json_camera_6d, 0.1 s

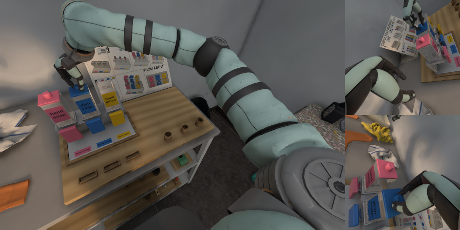R -292 -88 421, -8 68 73, -95 -27 14, 6, tips 14 27 104, 13 52 105, 6 38 53. L -504 -43 292, -8 67 74, -39 67 -64, 17, tips 13 -19 104, 13 -59 106, 6 -37 62. Base. Head -31 41. Camera 1368, 7 -67 -74
{"right": {"position": [-0.292, -0.088, 0.421], "rotation": [-0.293, 0.683, -0.669, -0.953, -0.269, 0.143], "gripper": 0.006, "thumb": [0.014, 0.027, 0.104], "index": [0.013, 0.052, 0.105], "middle": [0.006, 0.038, 0.053]}, "left": {"position": [-0.504, -0.043, 0.292], "rotation": [0.917, 0.340, -0.209, -0.392, 0.665, -0.636], "gripper": 0.017, "thumb": [0.013, -0.019, 0.104], "index": [0.013, -0.059, 0.106], "middle": [0.006, -0.037, 0.062]}, "base": [0.000, 0.000, 0.000], "head": [-0.541, 0.724]}

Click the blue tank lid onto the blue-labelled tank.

{"right": {"position": [-0.292, -0.084, 0.426], "rotation": [-0.292, 0.683, -0.670, -0.953, -0.267, 0.144], "gripper": 0.000, "thumb": [0.013, 0.031, 0.103], "index": [0.014, 0.046, 0.104], "middle": [0.006, 0.038, 0.054]}, "left": {"position": [-0.504, -0.043, 0.292], "rotation": [0.917, 0.340, -0.209, -0.392, 0.664, -0.637], "gripper": 0.016, "thumb": [0.013, -0.019, 0.104], "index": [0.013, -0.059, 0.105], "middle": [0.006, -0.036, 0.062]}, "base": [0.000, 0.000, 0.000], "head": [-0.541, 0.723]}
